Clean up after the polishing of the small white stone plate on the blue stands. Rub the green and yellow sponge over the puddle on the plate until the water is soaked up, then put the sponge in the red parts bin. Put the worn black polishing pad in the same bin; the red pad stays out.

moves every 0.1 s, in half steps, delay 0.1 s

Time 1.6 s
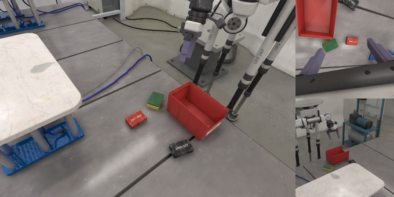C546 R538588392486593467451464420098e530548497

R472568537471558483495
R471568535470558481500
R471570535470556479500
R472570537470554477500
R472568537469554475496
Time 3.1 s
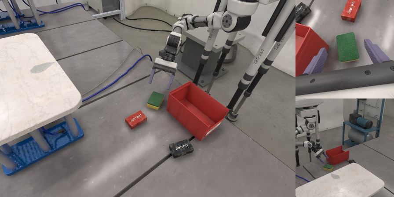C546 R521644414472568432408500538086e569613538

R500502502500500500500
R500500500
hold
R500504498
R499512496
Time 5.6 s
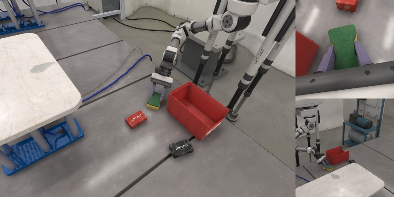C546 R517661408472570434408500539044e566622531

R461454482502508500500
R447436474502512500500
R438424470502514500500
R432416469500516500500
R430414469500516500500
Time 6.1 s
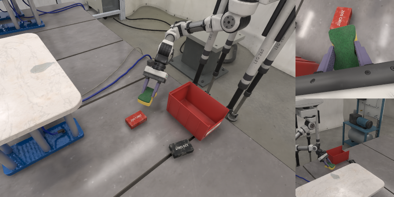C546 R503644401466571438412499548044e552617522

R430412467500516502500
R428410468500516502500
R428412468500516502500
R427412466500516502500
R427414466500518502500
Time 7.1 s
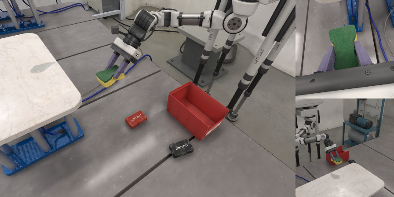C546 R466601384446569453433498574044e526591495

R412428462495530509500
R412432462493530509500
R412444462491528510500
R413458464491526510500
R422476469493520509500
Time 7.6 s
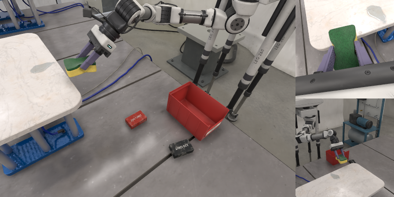C546 R441583373430562466456500590044e520576469

R435488472495516509500
R454498481497510507500
R472504489499506504500
R485504496
hold
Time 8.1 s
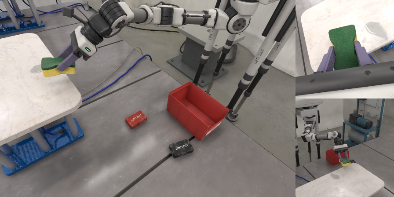C546 R430582369425559471464500593044e520574459

hold
hold
R493504505
R482506513
R467510524
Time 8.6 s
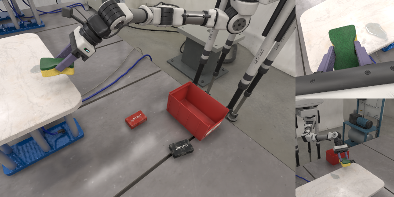C546 R429582369424558471464500593044e520574459

R455512532
R442516542
R435518547
R435520547
R438522543
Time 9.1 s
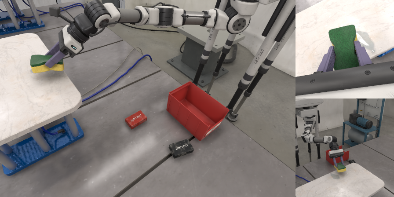C546 R413587380424559471464500593044e520574458

R449526535
R462528527
R477526518
R488522510
R494516503
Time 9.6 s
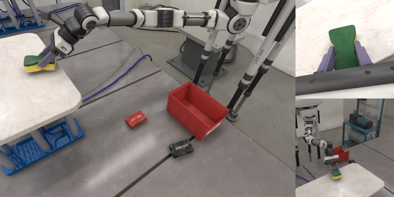C546 R405593386424559471464500593044e521576456

R498512500
hold
R500506502
hold
hold
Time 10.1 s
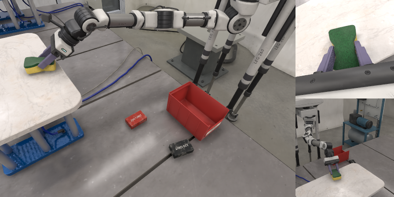C546 R404594387424558471464500593045e521577456

R498506500
R495506497
R496506490
R503506481
R510506476
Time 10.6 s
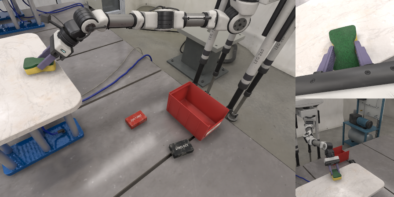C546 R404594385424558471464500593045e521576454

R519506481
R525506492
R517508517
R504508538
R488508547
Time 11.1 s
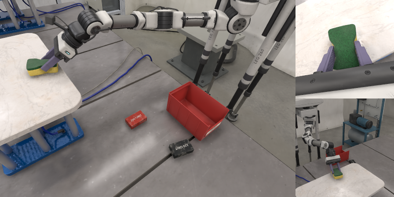C546 R408595385424558471464500593045e520578458

R477508544
R469508532
R468508514
R474510490
R483508470
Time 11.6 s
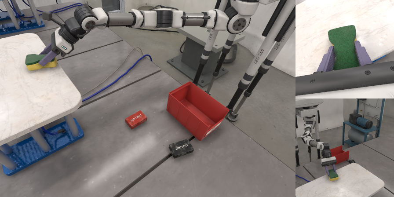C546 R402595392424558470464500593045e520577459

R497508456
R510508450
R523508456
R531508466
R533508488
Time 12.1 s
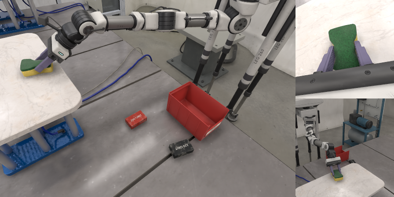C546 R404595382424558471464500593045e522576450

R528508509
R517508530
R503510544
R488510549
R475510547
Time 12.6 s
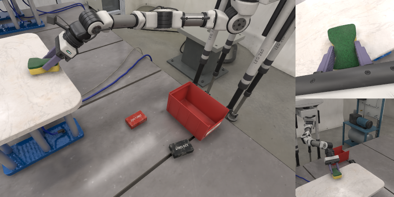C546 R407595388424558470464500593045e520579462

R467510532
R466510514
R474510490
R481510473
R497510458
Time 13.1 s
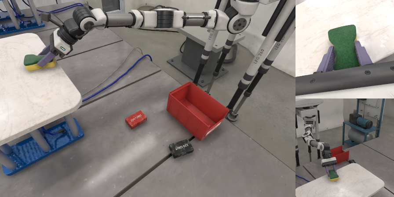C546 R401595390424558471464500593045e521576454

R512508449
R523508454
R531508464
R533510488
R530510507
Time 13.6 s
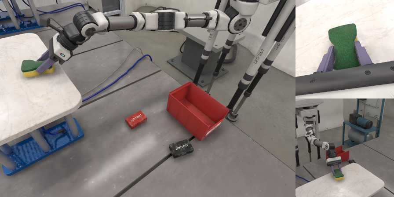C546 R405595381424558471464499593045e521576450

R517508519
R508508523
R503510518
hold
hold
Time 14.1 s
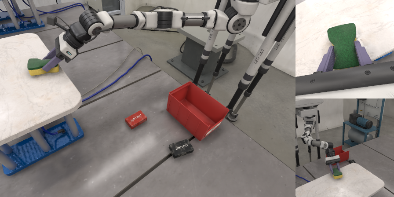C546 R408595385424558470464500593045e520578460

hold
R503502504
R506492501
R515478493
R528466483
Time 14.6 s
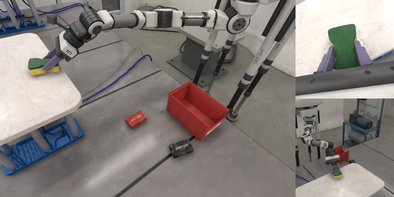C546 R410594384424558471464500593044e520577460

R548458472
R563460463502500498500
R570468458
R566476460500502498500
R550484471
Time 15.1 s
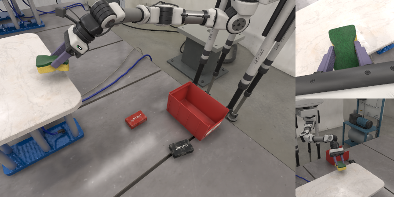C546 R425584375425559471464500593044e520574463

R531490481
R515496491
hold
hold
hold
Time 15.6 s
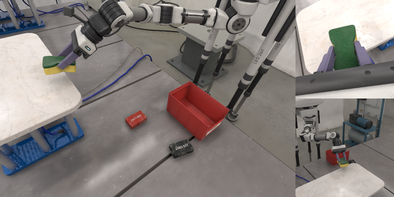C546 R429583373425559472465500594044e520573463

R510502498502498498500
R524506498503498495500
R546510498505498493500
R569514499508496488500
R595520498510496484500
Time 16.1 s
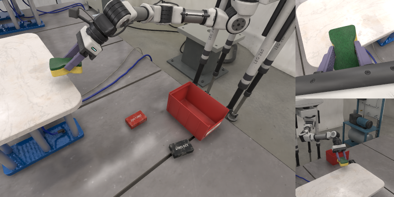C546 R436585373427563472463499593044e520573464

R613524499511494482500
R625526497513492482500
R630528498513492480500
R632528498512492478500
R632528498514492477500
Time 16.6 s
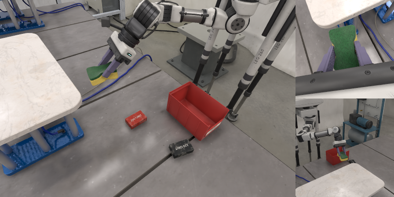C546 R467591372440576475458496590044e520574470

R632526498514492477500
R632526498512492478500
R632526498510492478500
R633526496510492478500
R633528496513490480500
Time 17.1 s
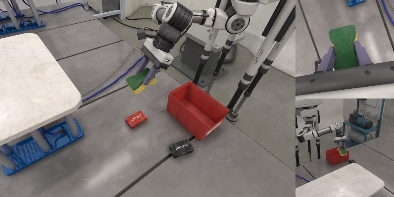C546 R504598372459589480450496586044e520576468

R632530498513490480500
R632532498511492480500
R630534498509492480500
R629538496507492483500
R627542497508494485500
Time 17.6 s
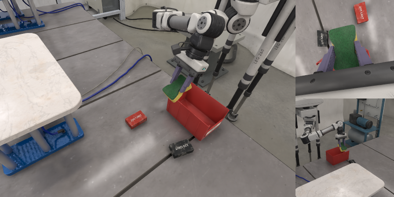C546 R538607371475596486442497582044e521580459

R623542497506494485500
R615540499506494485500
R599536499504496487500
R581528499505496491500
R557518499503498493500
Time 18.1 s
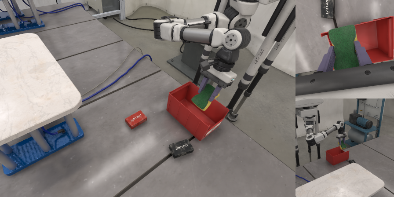C546 R564616371485598489439500579044e522585449

R535512500501498496500
R516506501
hold
hold
Re491384522
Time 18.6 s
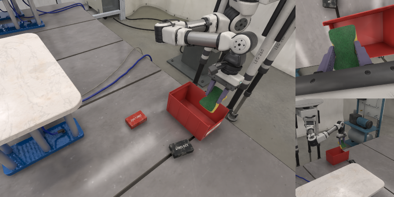C546 R570618371487599489438500578044e523586445

Re491384522
Re491384522
hold
hold
R500508498e500494500
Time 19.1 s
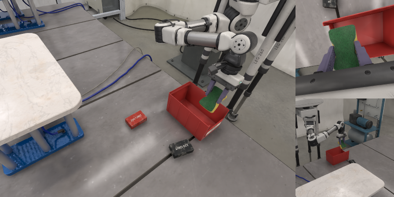C546 R570618371488599489438501578044e523586445

R500520498500502500500e497486507
R500536498500504500500e496472511
R500552498e494468515
R500570498500502500500e496494513
R500580500500502500500e501522506
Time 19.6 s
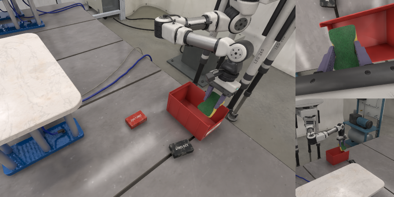C546 R570629371487599490440500580044e522582447

R500584500
R500582500
R502578500
R502570500
R500554500
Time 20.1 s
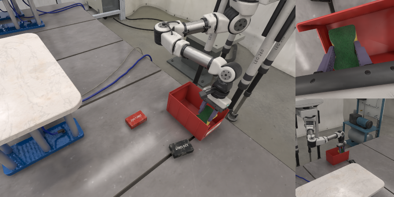C546 R570650371487599490440500580044e523591448

R500538500
R500522500
R500512500
hold
hold
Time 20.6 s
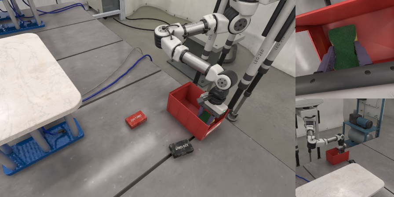C546 R570656371487599490440500580044e524594448

R500502500
hold
R500502500500500500526
hold
hold
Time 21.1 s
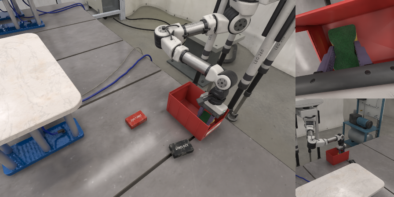C546 R570656371487599490440500580044e524594449

hold
hold
hold
hold
hold
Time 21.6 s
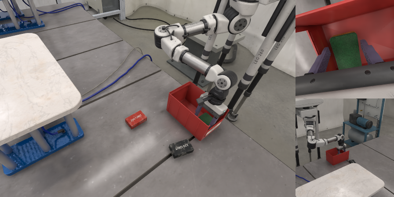C546 R570656371487599490440500580070e524594449

R498490498
R497478496500502500500
R493460493500504500500
R490444489500504500503
R483428483500506500500
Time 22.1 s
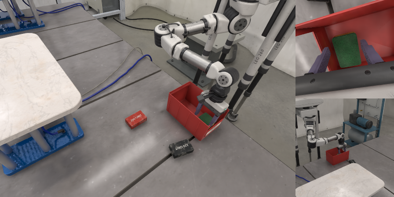C546 R569648369487599490442500581070e523590448

R476420476502510498504
R463420464502512498500
R454430453502512498506
R446446444500514500500e507476468
R441464437500516500500
